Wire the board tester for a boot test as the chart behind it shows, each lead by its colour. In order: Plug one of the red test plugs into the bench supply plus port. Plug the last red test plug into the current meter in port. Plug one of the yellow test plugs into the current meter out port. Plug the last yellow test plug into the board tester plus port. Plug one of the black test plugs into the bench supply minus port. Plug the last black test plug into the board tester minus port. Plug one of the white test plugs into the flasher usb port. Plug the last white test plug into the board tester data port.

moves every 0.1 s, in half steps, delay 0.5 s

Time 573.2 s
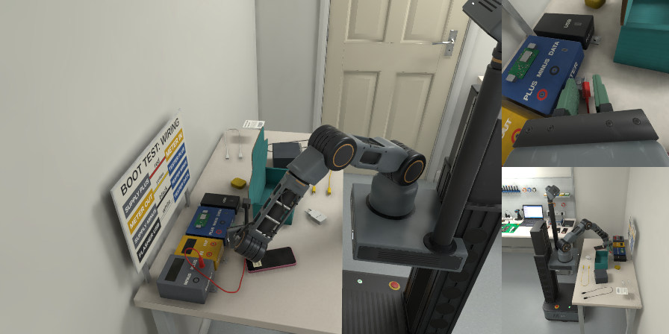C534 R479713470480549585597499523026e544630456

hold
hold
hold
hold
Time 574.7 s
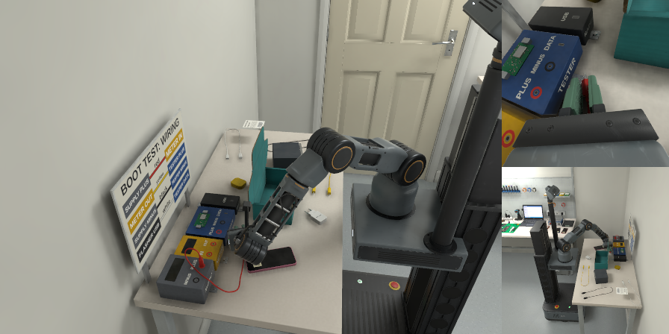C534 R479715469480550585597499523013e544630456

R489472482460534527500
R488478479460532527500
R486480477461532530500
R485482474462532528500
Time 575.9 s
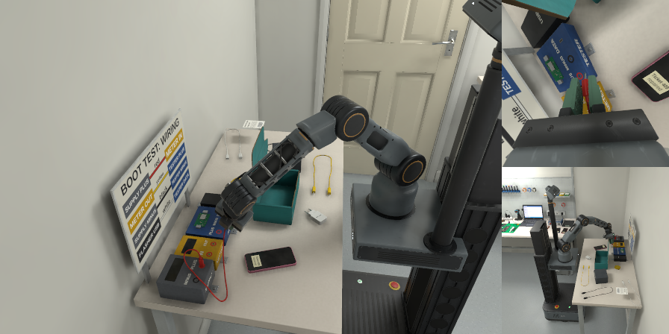C534 R472695457479589541572542445013e553612467

R472500462457530524500
R474506462457530522500
R479516468463526518500
R484528476469522511500
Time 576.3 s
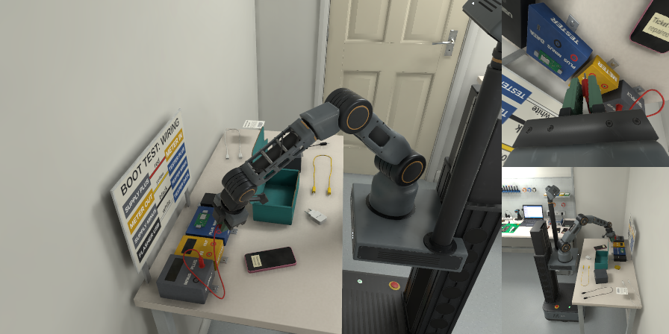C534 R467691450467593519548533419013e556608469

R492534487482514505500
R497530495492506500500
R499518497
hold
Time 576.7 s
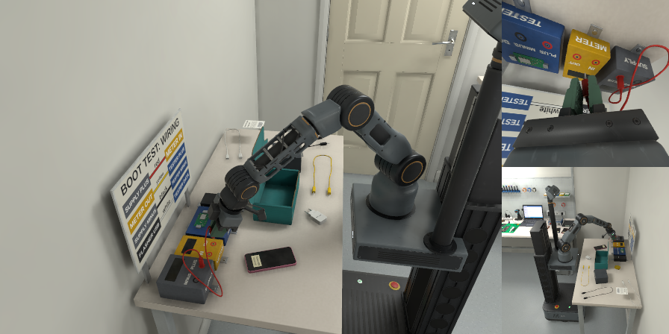C534 R462692442453588499523511403013e555608469

hold
hold
hold
hold
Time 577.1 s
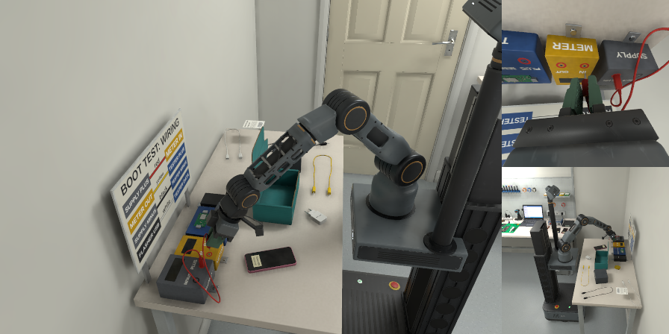C534 R460698440450587493513500401013e553611469

hold
R499502502
R497506501499500502500
R496508501
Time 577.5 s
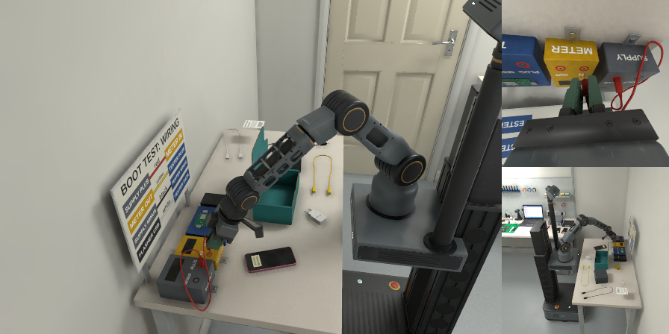C534 R460699440451587493514500401013e553611469

R498508499
R498506499
R500506500
R500508500
R500510500
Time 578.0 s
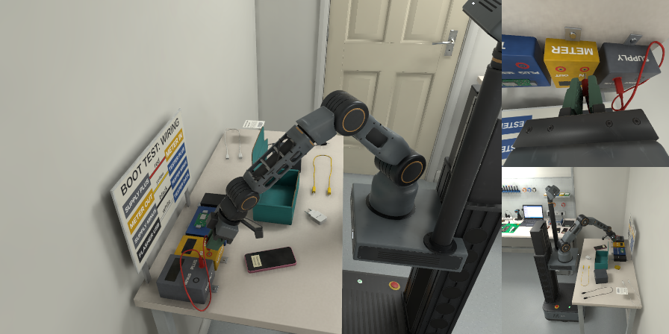C534 R460700440450586493514500401013e553611469

R500512500
R500514500
R500518500
R500522500
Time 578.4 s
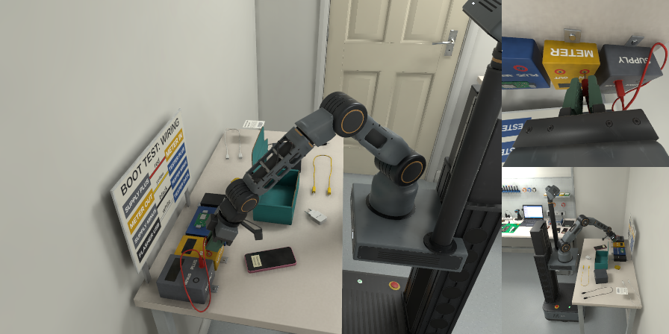C534 R459701440450586493514500401013e552612468

R502524501
R502530501
R504534501
R504532501501500496500
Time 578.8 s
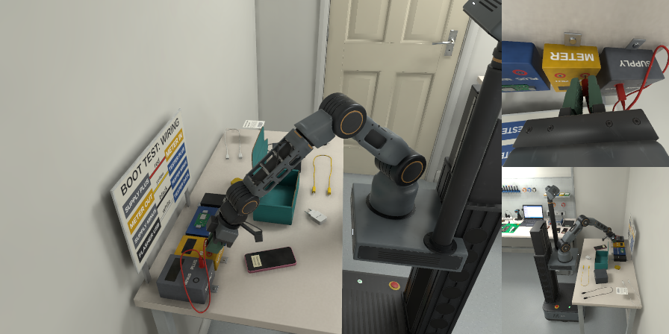C534 R459703440449586493514500401013e551613468

R505532504
R503530503
R503522503
R502510501
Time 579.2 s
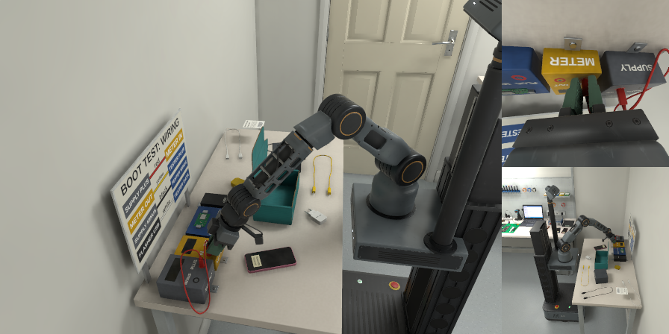C534 R459705440448585492514499401013e551614468

R500504500
R500498500
R499496502
hold
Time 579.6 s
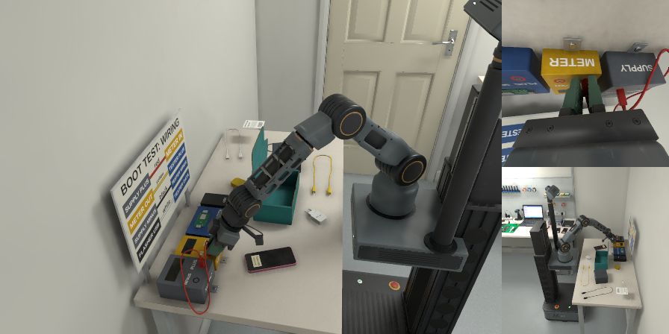C534 R459705440447584492514499401013e551613468

hold
R500500500
hold
hold
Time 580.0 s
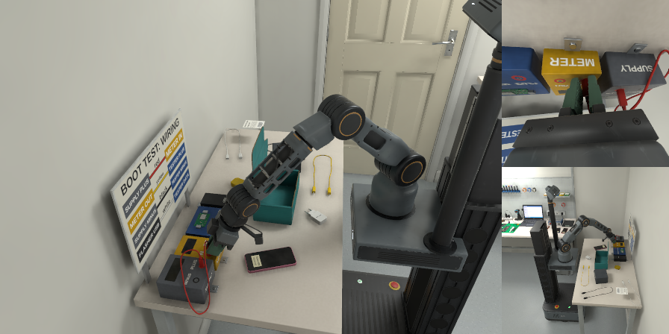C534 R459705440450586493514500401013e551614468

hold
R500500500500500500513
hold
hold
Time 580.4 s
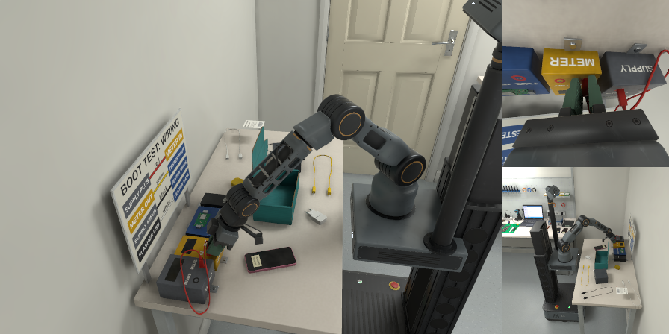C534 R459705440450586493514500401013e551614468

hold
hold
hold
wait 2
R511476504499500502500
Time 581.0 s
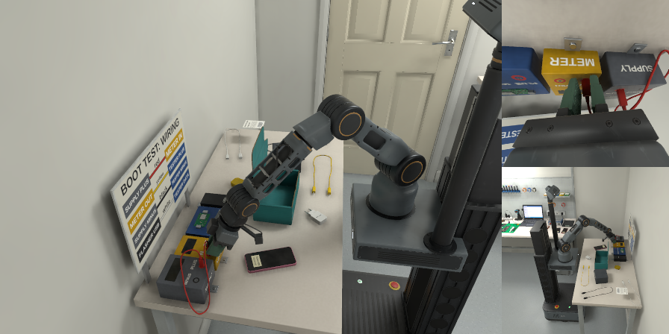C534 R459705440450586493514500401026e551614468

R525450508497502501500
R545428516492510498500
R566424525486518491500
R584438539481524481500
R595460551479530473500
R600486557477534466500
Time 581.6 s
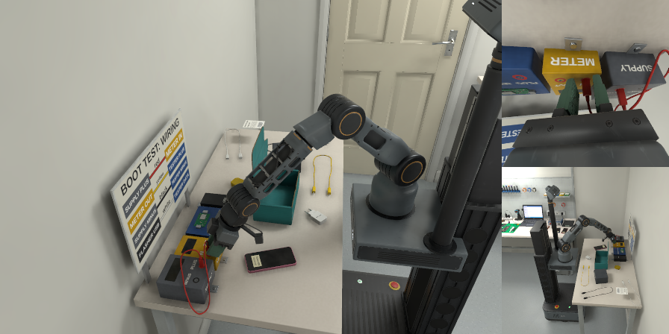C534 R461701440449586492514499401026e554610469

R604502562476536463500
R601512565475538461500
R599516567475540459500
R596514568473540460500
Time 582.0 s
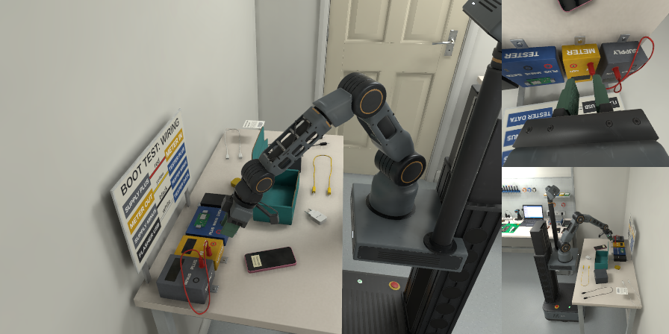C534 R476687447456589490498488401026e569597476

R593508571472542462500
R589506576472542464500
R584508579471542466500
R582514580471542466500
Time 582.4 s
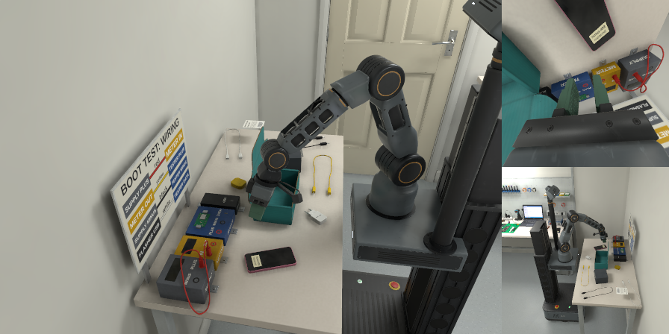C534 R498687460477596482467475409026e580592484

R577518581471542466500
R577520581469542465500
R577522583468542469500
R574520584467544473500
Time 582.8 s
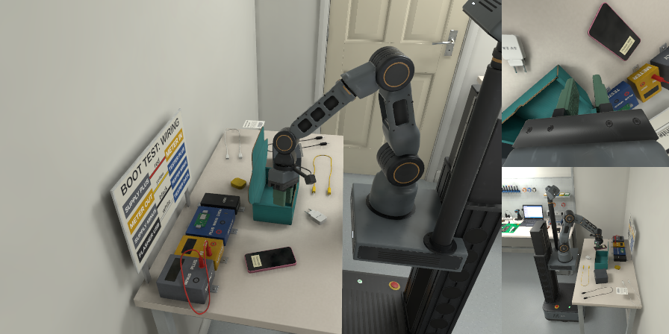C534 R518689476495594466434471431026e588589490

R572518584466544475500
R573522582465544478500
R570526579466544483500
R557532566467538485500
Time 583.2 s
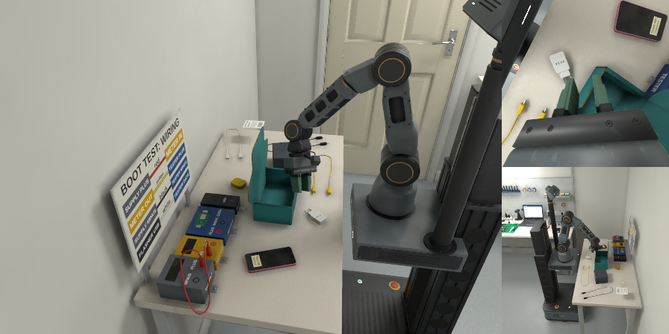C534 R533692491503586448413477457026e588590495

R541538549470528488500
R526540531476518490500
R514536517485510493500
R505522506493504496500
